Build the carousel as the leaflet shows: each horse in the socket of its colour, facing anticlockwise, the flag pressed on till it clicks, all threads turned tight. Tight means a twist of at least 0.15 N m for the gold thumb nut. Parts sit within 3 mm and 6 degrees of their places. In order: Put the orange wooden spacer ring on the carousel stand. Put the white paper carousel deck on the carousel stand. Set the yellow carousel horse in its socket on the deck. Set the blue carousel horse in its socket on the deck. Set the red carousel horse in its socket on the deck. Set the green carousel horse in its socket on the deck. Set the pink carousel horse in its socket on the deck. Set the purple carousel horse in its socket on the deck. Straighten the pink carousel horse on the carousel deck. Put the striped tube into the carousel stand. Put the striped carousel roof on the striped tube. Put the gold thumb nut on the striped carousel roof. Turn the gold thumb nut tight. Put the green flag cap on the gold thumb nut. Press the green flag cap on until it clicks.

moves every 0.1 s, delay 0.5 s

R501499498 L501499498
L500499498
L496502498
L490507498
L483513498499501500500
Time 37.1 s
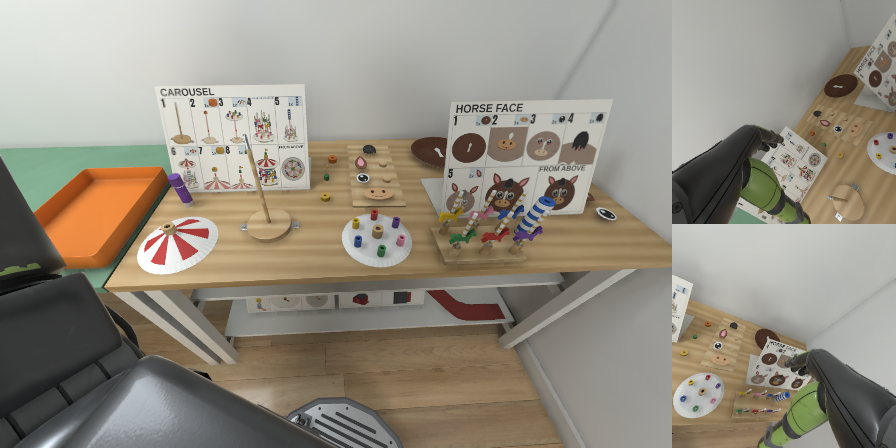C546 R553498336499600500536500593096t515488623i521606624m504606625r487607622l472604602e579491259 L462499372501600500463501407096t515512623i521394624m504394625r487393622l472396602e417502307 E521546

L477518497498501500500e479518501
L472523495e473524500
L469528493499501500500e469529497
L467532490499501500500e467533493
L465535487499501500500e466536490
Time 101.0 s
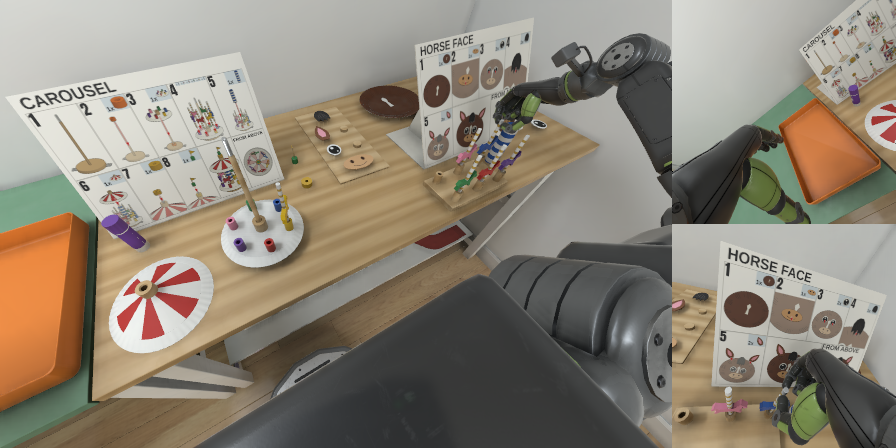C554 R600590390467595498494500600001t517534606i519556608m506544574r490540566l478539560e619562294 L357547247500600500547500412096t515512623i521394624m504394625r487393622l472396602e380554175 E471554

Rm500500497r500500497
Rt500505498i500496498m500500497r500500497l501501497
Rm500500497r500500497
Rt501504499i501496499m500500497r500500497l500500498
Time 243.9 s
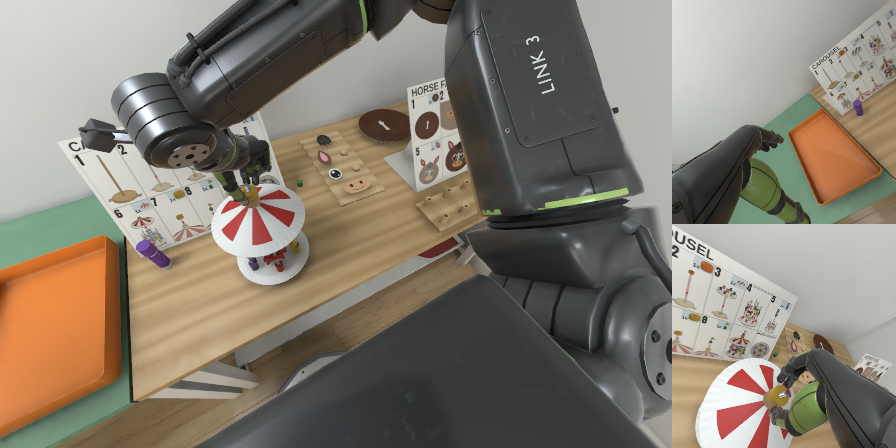C554 R460583331502600499475501597035t515522624i524571625m506572625r490542559l478541554e534509332 L358548247500600500547500412096t515512623i521394624m504394625r487393622l472396602e381554175 E471554

R501500500499459501500r500500502
R501500500499461501500l501500501
R501500500499461500500r500499501e505537512
R501499500499460500500
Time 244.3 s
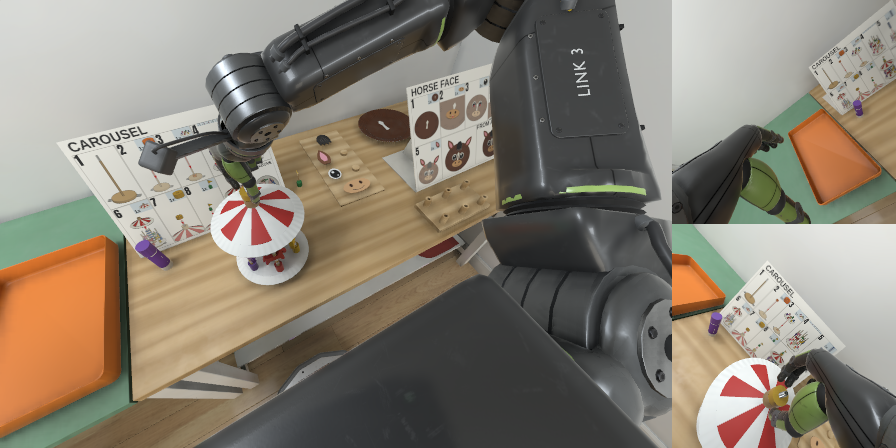C554 R460583331502600500422502562037t515521624i524573625m506573625r490541563l478540557e552517337 L357548247500600500547500412096t515512623i521394624m504394625r487393622l472396602e381554175 E471554

R502500500499458500500
R502500499499454500500
R502500499499450500500
R501499499499448500500
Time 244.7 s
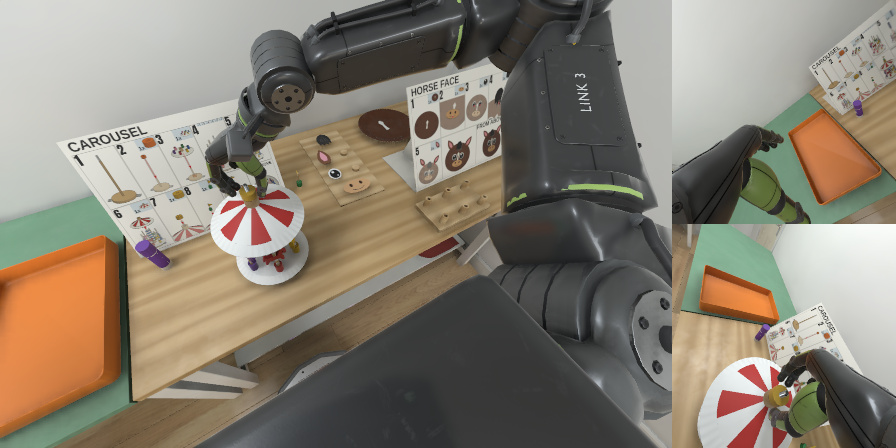C554 R460583331502600500400502506037t515521624i524573625m506573625r490541565l479539559e558529341 L357548247500600500547500412096t515512623i521394624m504394625r487393622l472396602e380554175 E471554

R501499499499448500500e453511500
R501500499499448500500
R501499499499447500500e450501491
R502500499500447500500
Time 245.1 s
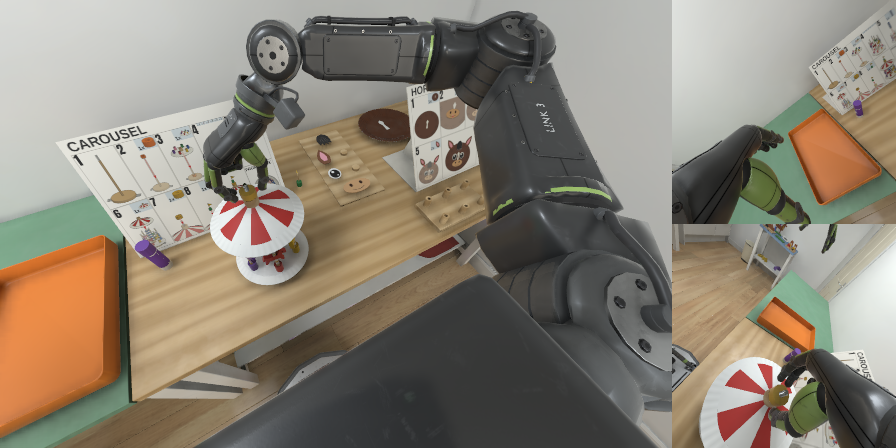C554 R460583331502600500417501444037t515521624i524573625m506573625r490540566l479539559e549541344 L357547247500600500547500412096t515512623i521394624m504394625r487393622l472396602e380554175 E471554

R502499500501456500500e459492488
R502499500501476499500
R502498500501492499500
hold
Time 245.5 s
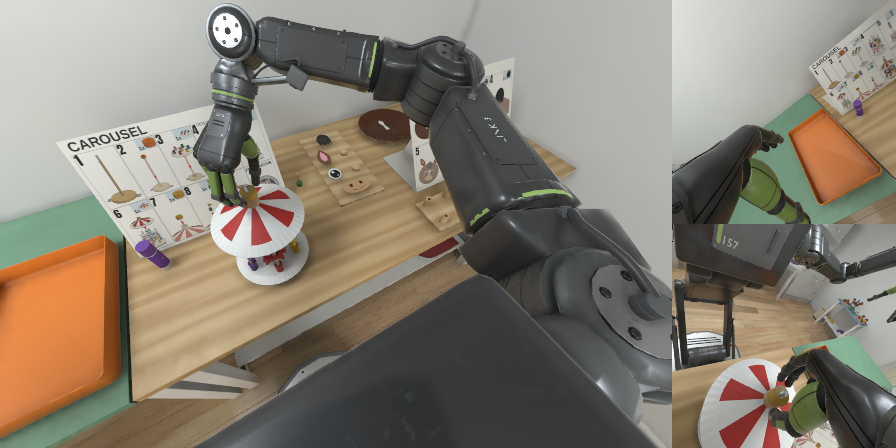C554 R460583331501600499480499402038t515521624i524573625m506573625r490540566l479539559e530545343 L357548247500600500547500412096t515512623i521394624m504394625r487393622l472396602e381554175 E471554

hold
hold
Rt500504500i500498500m500497500
Rt500512500i500489500m500489500
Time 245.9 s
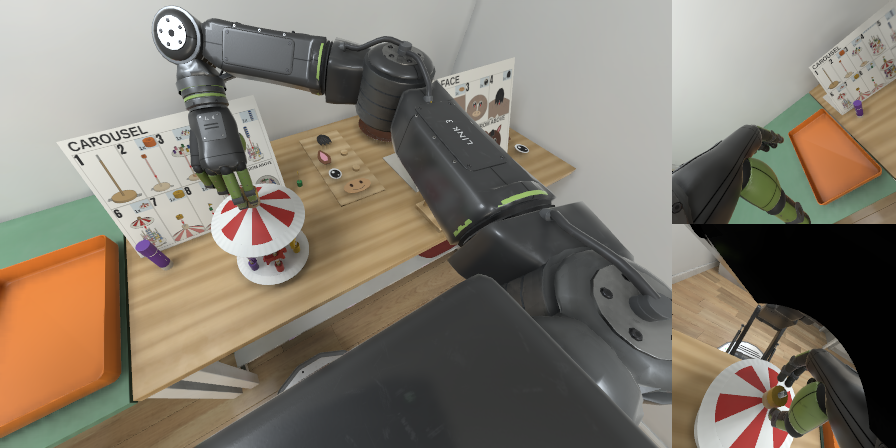C554 R460583331501600499530499405038t515521624i524573625m506573625r490540566l479539559e520543340 L358548247500600500547500412096t515512623i521394624m504394625r487393622l472396602e381554175 E471554

hold
Rt501500500i500502500m500501500
Rt501504498i500504500m500503499r500500499l500500499
R502500499t501509497i499501499m500500498r500500497l500500497
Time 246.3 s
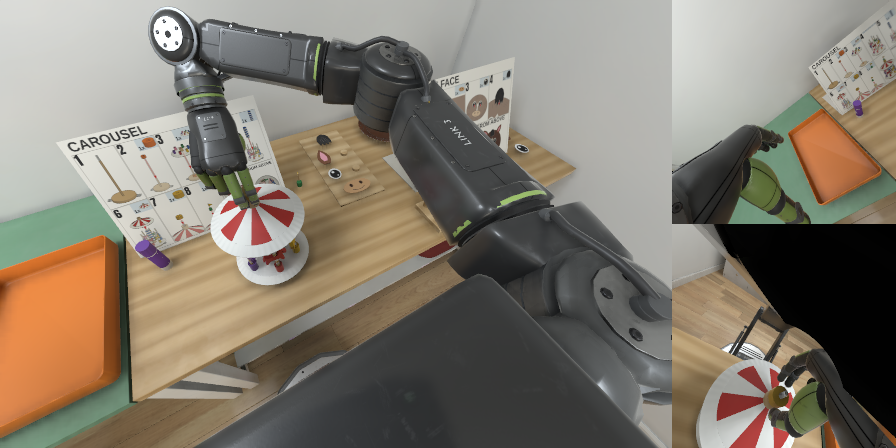C554 R460583331501600499531499405037t515521624i524573625m506573625r490540566l479539559e519543340 L358548247500600500547500412096t515512623i521394624m504394625r487393622l472396602e381554175 E471554

Rt501511497i499497499
Rt501512497i499495499m500495499r500500497l501500497
Rr500500497
Rl501501498
